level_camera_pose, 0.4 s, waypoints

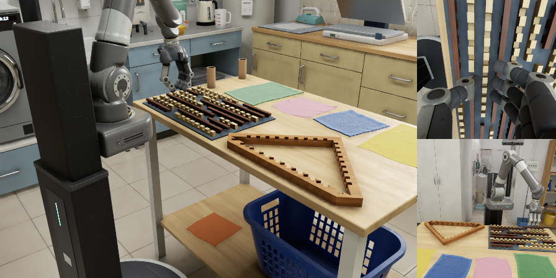R -143 510 1649, 6 100 3, 80 -7 60, 15, tips 0 -20 176, 30 18 178, 0 18 178, -30 18 178. Base. Camera 612, -1 42 91, 100 2 0
R464628662506600503580493560015t500500500i500500500m500500500r500500500 B500500500

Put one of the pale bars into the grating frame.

R466643662505600505580493560015
